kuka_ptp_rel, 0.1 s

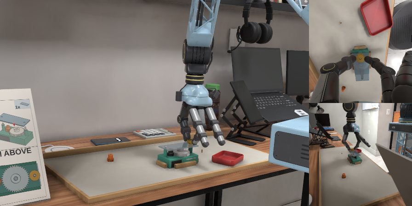R joints -23 38 -37 121 40 34 156, 606 -65 101, 0 0 -100, -95 31 0, 23, tips 0 -25 176, 30 123 158, 0 21 178, -30 123 158. Torso joints 477. Base. Camera -203 962 422, 68 -71 -16, -72 -70 5

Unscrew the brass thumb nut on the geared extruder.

PTP_REL {A1 0.55, A2 -0.26, A3 0.66, A4 0.03, A5 -0.72, A6 -0.31, A7 -2.41}
GRIP(6.4)
SET_thumb({thumb_x 0.0, thumb_y 3.2, thumb_z -0.9})
SET_index({index_x 0.0, index_y -3.6, index_z 3.1})
SET_middle({middle_x 0.0, middle_y -5.3, middle_z -1.9})
SET_ring({ring_x 0.0, ring_y -3.6, ring_z 3.0})
